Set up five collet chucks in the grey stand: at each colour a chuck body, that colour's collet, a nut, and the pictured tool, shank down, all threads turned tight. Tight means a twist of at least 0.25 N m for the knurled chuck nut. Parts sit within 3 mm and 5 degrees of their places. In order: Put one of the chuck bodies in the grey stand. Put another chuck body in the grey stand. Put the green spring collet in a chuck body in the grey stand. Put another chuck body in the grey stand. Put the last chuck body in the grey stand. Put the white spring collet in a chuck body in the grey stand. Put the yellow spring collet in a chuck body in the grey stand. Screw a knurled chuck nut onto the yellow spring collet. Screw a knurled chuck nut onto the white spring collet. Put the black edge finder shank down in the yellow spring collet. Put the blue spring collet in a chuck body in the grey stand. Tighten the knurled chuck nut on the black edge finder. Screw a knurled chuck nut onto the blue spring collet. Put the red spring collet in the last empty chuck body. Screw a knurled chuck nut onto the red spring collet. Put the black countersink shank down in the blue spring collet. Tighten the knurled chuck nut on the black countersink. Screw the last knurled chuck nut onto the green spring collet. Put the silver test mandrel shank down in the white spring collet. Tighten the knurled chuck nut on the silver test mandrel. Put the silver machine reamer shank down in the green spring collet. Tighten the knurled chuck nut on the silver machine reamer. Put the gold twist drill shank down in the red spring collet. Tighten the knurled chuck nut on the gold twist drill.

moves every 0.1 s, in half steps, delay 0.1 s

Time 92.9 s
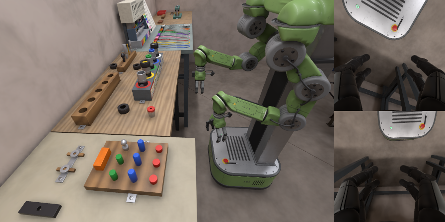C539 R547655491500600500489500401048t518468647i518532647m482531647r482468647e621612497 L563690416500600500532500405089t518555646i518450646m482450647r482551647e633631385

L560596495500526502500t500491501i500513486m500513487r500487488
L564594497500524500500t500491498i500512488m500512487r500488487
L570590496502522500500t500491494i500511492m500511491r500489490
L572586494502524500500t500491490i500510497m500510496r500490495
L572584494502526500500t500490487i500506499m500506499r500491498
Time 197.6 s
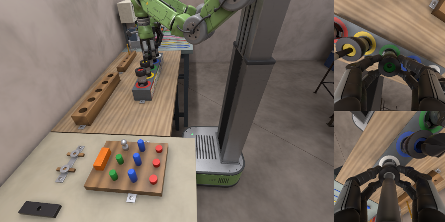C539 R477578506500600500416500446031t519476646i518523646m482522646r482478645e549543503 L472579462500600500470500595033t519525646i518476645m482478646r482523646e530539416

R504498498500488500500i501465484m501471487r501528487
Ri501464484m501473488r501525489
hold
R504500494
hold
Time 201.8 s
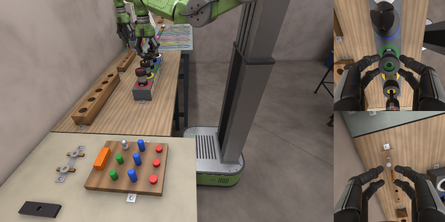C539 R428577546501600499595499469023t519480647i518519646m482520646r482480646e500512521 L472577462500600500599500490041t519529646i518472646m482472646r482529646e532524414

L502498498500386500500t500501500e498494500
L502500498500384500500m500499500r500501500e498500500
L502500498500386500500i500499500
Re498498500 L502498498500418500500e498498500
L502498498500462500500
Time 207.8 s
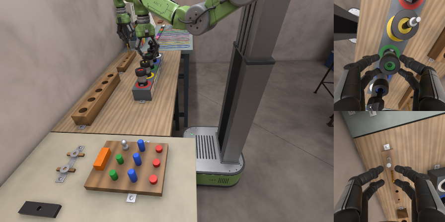C539 R428577546500600500595500469023t519480647i518520646m482520646r482480646e501512521 L472577462500600500404500472043t519529646i518470647m482470647r482529646e532531415

L502498498500384500500
L502498498500384500500e498488500
L502500498500384500500
L502500500500386500500
L502498498500384500500
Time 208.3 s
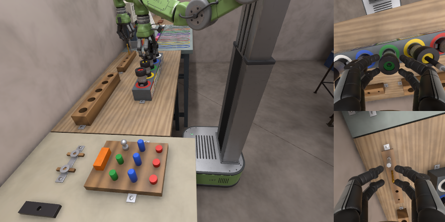C539 R428577546500600500595500469023t519480647i518520646m482520646r482480646e501512521 L472577462500600500476500403044t519530646i518470647m482470647r482530646e532526414

L502498498502384500500e500492500
L502498498502384500500e498502500
L502498498500386500500e498504502
L502498498500384500500e498502502
L502500498500384500500
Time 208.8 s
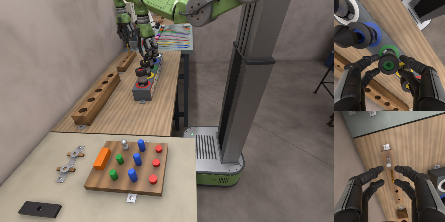C539 R428577546500600500595500469023t519480647i518520646m482520646r482480646e501513521 L472577462500600500571500430044t519530646i518471647m482470647r482530646e532524414

Re498498500 L502500498500384500500e498500500
L502498500500384500500e498502500
L502498500500384500500e498504500
Re498496500 L502498498500384500500e498504500
L502500498500384500500
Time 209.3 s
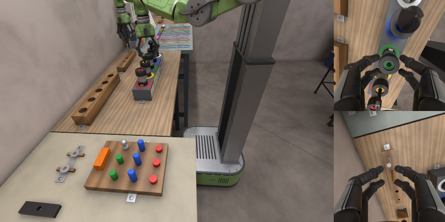C539 R428576546500600500595500469023t519480647i518520646m482520646r482480646e501513521 L472577462500600500596500527044t519530646i518471647m482470647r482530646e532524414

L502498498500392502500t500498500i500503500m500503500r500498500
L502498498500428502500t500496500i500505500m500506500r500495500
L504500498500468500500i500505500
Lt500496500i500505500m500505500r500495500
L502500498500508500500t500501500i500500499r500495500
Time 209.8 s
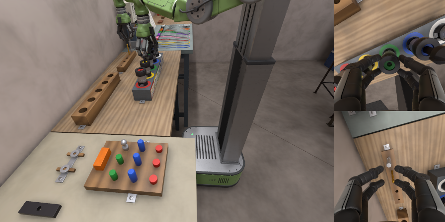C539 R428577546500600500595500469023t519480647i518520646m482520646r482480646e501512521 L472577462500600500553500585037t519527646i518474647m482475647r482527646e533522414

L502500498500548500500t500495499i500509497m500509497r500493498
L502498498500590500500t500489497i500517494m500516494r500485495
L502498500502612500500i500518495m500516495r500485495
L502498500502616500500t499488496i500520494m500517494r500484495
L502498500500616500500t499487496i500522493m500519493r500482494
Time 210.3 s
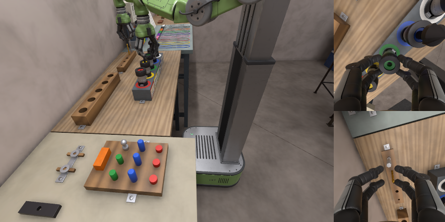C539 R427577546500600500595500469023t519480647i518520646m482520646r482480646e501512521 L472577462500600500593500538034t519525646i518475646m482478646r482523646e532525414

L504498500500616500500t499485495i500524492m500521492r500480493
L504498500500616500500
L504498500500616500500
L504498500500616500500
L504498498500616500500
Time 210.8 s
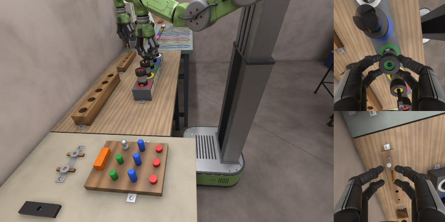C539 R427577546500600500595500469023t519480647i518520646m482520646r482480646e501512521 L472577462500600500585500448033t519524646i518476646m482478646r482523646e532528415

L504498498500616500500
L504498498500616500500
L504498498500616500500
L504498498500616500500
L504498498500616500500
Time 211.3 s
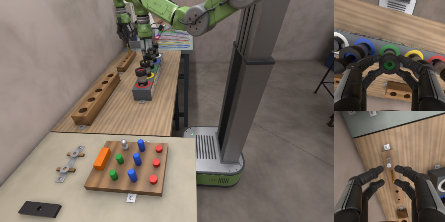C539 R428577546500600500595500469023t519480647i518520646m482520646r482480646e501512521 L472577462500600500498500400033t519525646i518476646m482478646r482523646e531532415

L504498496500616500500
L504498496500616500500
L504498496500616500500
L502498498500616502500e498504502
L502498498500616502500
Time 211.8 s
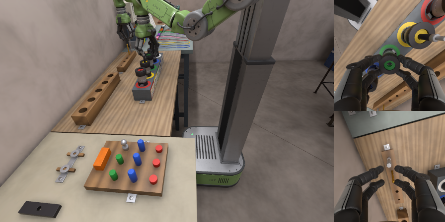C539 R428577546500600500595500469023t519480647i518520646m482520646r482480646e501512521 L472577462500600500413500451033t519525646i518476646m482478646r482523646e530536416

L504498496500616500500e496498502
L502498496500616500500
Re496500500 L502498496500616500500e498498500
L502498496500616502500e498498500
L502498498500616502500
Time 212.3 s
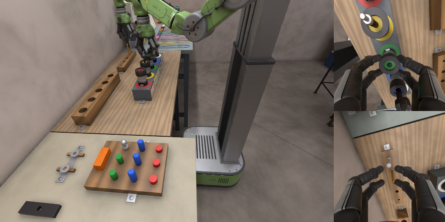C539 R428577546500600500595499469023t519480647i518520646m482520646r482480646e501512521 L472577462500600500414500551033t519525646i518476646m482478646r482523646e530537416

L502498498500608500500
L502498498500570500500
hold
Lt499488496i500520494m500516495r500484495
L502498498500500500500t499490497i500516495m500513496r500487496
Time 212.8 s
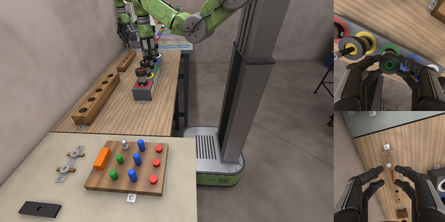C539 R428577546500600500595500469023t519480647i518520646m482520646r482480646e501512521 L472577462500600500469500595033t519525646i518476646m482478646r482523646e530538416

R502500500e498512502
R502520500e498520502 Lt499489496i500518494m500514495r500486495
R502542502500502502500e498524502
R502560502e498522502 Lt500487495i500520493m500517494r500483494
R502568500 Lt500489496i500517494m500514495r500486495
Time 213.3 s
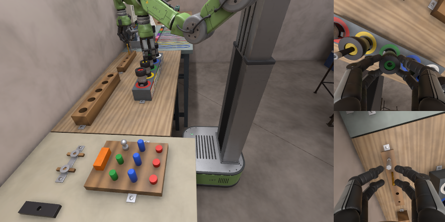C539 R427581547500600500595500469023t519480647i518520646m482520646r482480646e501515521 L472577462500600500470500595033t519525646i518476646m482478646r482523646e530539416

R502556498500500500500 Lt500489497i500516495m500513496r500487496
R502536498
R504518498
Li500517495m500514496r500486496
Li500516495m500513496r500487496
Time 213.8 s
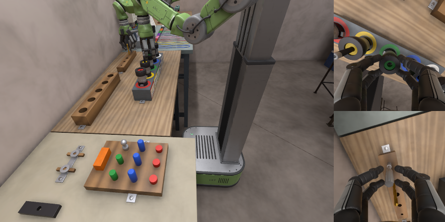C539 R428594547500600500595500468023t519480647i518520646m482520646r482480646e500519522 L472577462500600500469500595033t519525646i518476646m482478646r482523646e530539416

hold
hold
R502498496t500505500i500496500m500496500r500504500
hold
Rt500505500i500496500m500496500r500505500
Rt500505500i500496500m500496500r500505500
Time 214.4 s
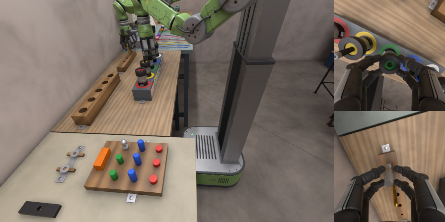C539 R428594546500600500595500468016t519485647i518517646m482517646r482483646e500520521 L472577462500600500470500595033t519525646i518476646m482478646r482523646e530539416

Rt500505500i500496500m500496500r500505500
Rt500505500i500496500m500496500r500505500
Rt500505500i500496500m500495500r500505500
Rt500499500i500496500m500496500r500505500
Ri500501500m500495500r500505500
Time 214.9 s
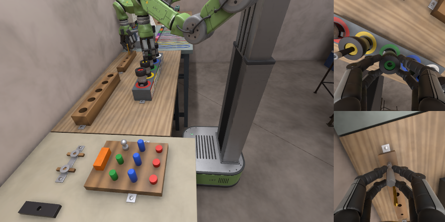C539 R428594546500600500595500468006t519490647i518513647m482511646r482490647e500520521 L472577462500600500470500595033t519525646i518476646m482478646r482523646e530539416

R502498498t500499499i500501500m500495500r500505500
Ri500501500m500495500
Rt500503499i500497499m500498499r500502499
Rt500506498i500491497m500494496r500507496
Rt500509497i500486495m500489494r500512494
R502494498t500509496i500486494m500488494r500513493 Lt499492498i501512497m501510498r501490497
